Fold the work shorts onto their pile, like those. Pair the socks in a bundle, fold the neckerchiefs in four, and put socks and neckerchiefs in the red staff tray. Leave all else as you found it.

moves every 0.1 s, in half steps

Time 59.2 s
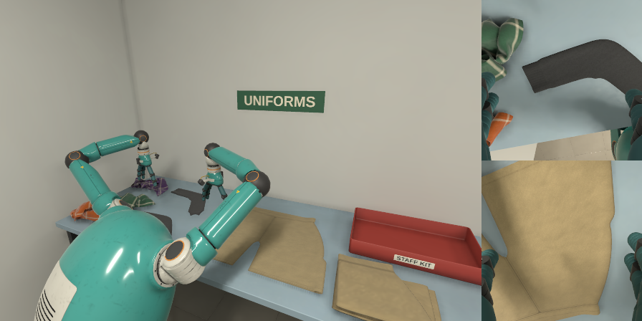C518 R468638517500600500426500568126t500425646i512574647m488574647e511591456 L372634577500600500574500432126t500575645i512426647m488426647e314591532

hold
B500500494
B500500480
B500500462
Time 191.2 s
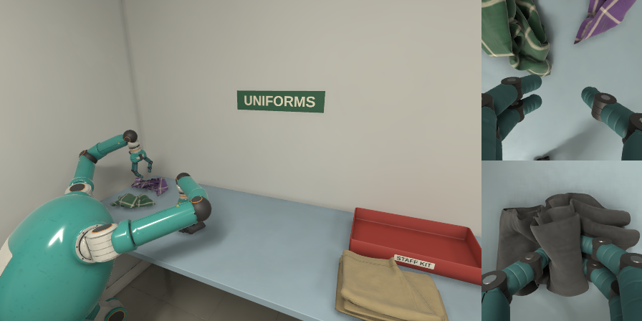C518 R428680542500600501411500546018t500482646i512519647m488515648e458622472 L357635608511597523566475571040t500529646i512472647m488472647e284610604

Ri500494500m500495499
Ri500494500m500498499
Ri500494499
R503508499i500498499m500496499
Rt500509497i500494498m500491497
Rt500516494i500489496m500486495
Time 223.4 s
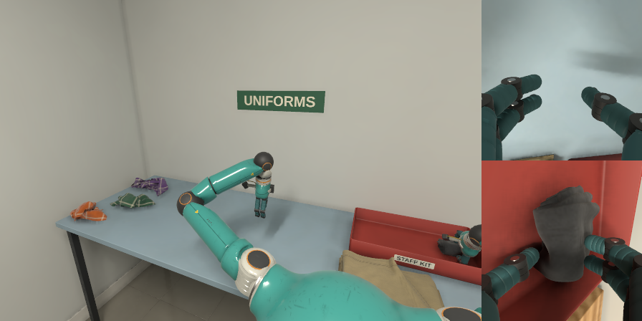C518 R708671471532571563532430563045t500468645i512531647m488531647e691622359 L518635493501597526531475592040t500529646i512472647m488472647e453610459

R489470479484500507500
R490468481486500508500
R491466486486500508500
R490464487487500506500
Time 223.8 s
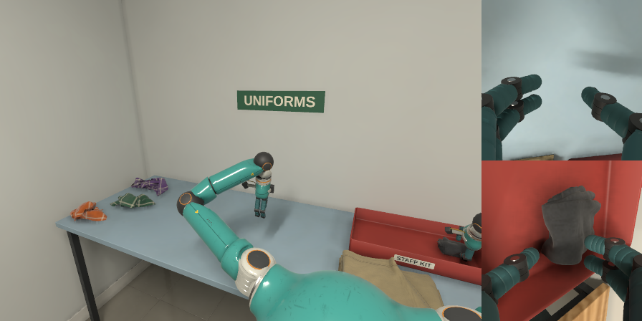C518 R706664466528579555536439570045t500468645i512531647m488531647e691619359 L518635493501597526531475592040t500529646i512472647m488472647e453610459

R491466490489500506500
R492464493489500506500
R493464495489500506500
R494468498491500505500
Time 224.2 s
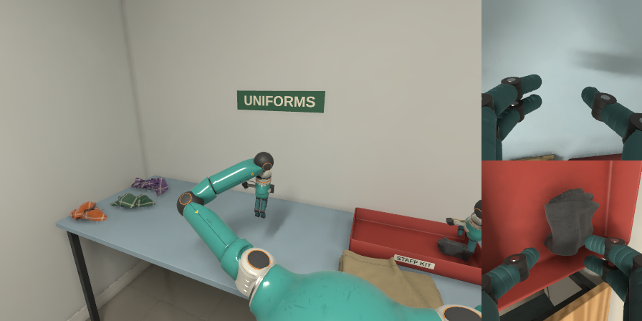C518 R704657464524584548538446575045t500468645i512531647m488531647e690617362 L518635494501597526531475592040t500529646i512472647m488472647e453610459

R496474500494500504500e495486513
R497482501495500502500
R499488502
hold
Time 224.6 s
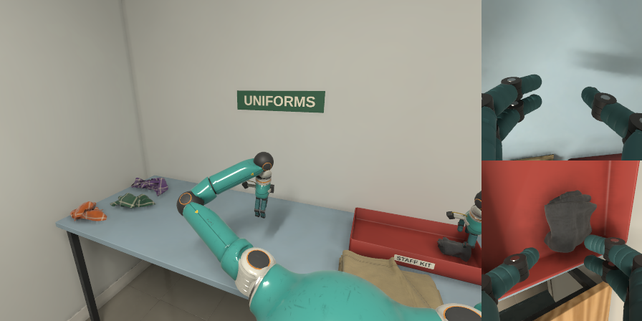C518 R704653464523587545539450577045t500468645i512531647m488531647e689615364 L518635494501597526531475592040t500529646i512472647m488472647e453609459

hold
hold
R498496499497494497500t500502500i500499500m500499500 L502500501
R494492498495486496500t500508499i500494499m500494499 L504502500498502499500
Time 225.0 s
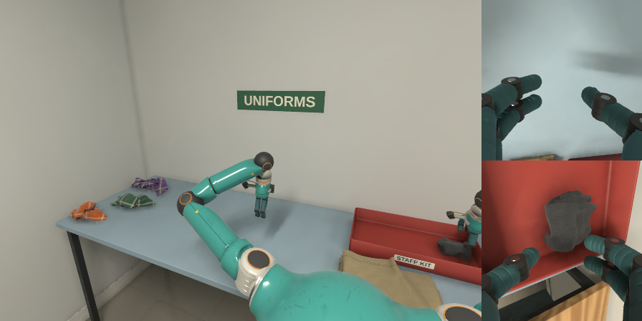C518 R703652464523587544536450579044t500469645i512530647m488530647e689615365 L519635494501597526531475592040t500529646i512472647m488472647e453609459

R492488499493476495500t500503500i500498500m500498500 L508502501
R490486498490470492500t500509498i500493499m500493499 L510502502498504499500
R485484500489468489500t500498500i500501500m500501500 L512502503498504499500
R483484500489468489500 L512502503496504499500
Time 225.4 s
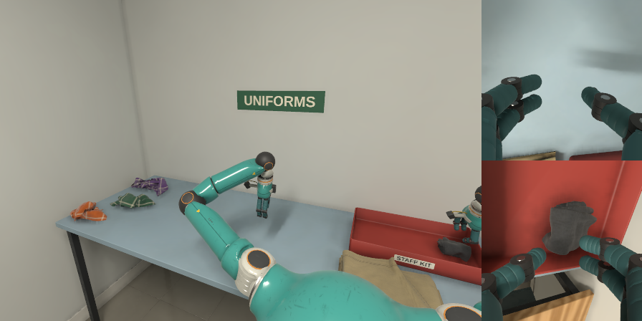C518 R701649464519589543514455588035t500474644i512526646m488526646e689614366 L521635494502597524533477592040t500529646i512472647m488472647e454610460

R483484500491468490500 L513504501496504500500
R482486502490468492500t500498501 L511504500497504501500
R480488503488468491500 L511502500498504499500
R478488502489468489500 L512502503496504499500
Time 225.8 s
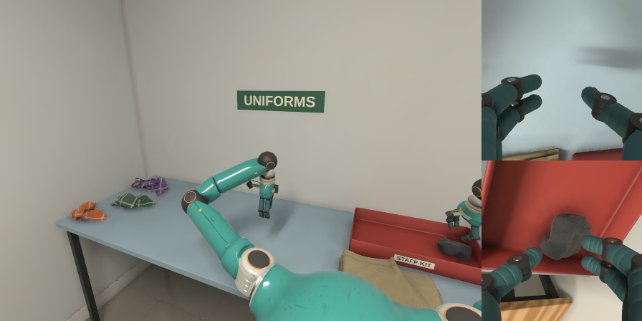C518 R696646464515591540489462592040t500471646i512528646m488528646e688613368 L523636494503598521536479591040t500529646i512472647m488472647e456610462

R477486504491468490500 L512502503
R475488503490468492500e493486512 L511504500498504499500
R474488505488470491500e492488516 L511502500498504499500
R474488505489470489500e493492519 L510502502496504499500
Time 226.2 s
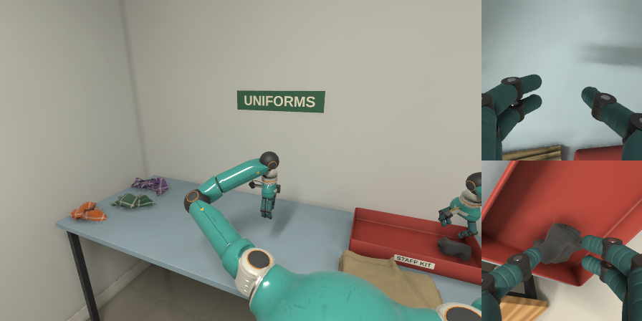C518 R692643465513592537468469590040t500471646i512528646m488528646e687611372 L526637494504598520538481591040t500529646i512472647m488472647e458610463

R472492506491468490500 L512502503
R473492504490468492500 L513504501498504499500
R471492504488468491500 L513504501498504499500
R470492505489468489500 L512502503496504499500
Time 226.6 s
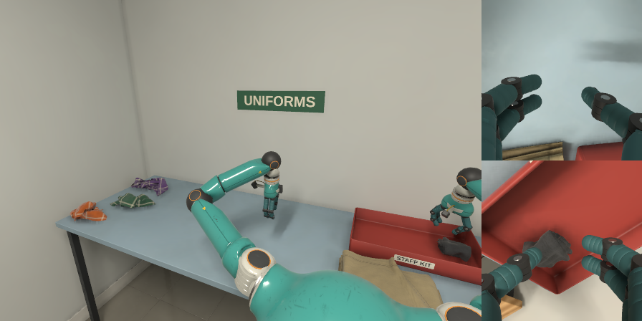C518 R685642466511594532445479581040t500471646i512528646m488528646e685610376 L528637494505598518540482590040t500529646i512472647m488472647e460610465

R469494507491468490500 L510502502496504500500
R469496507490468492500 L511504500
R467496506488468491500 L513504501498502499500
R465496506489468489500 L512502503496504499500
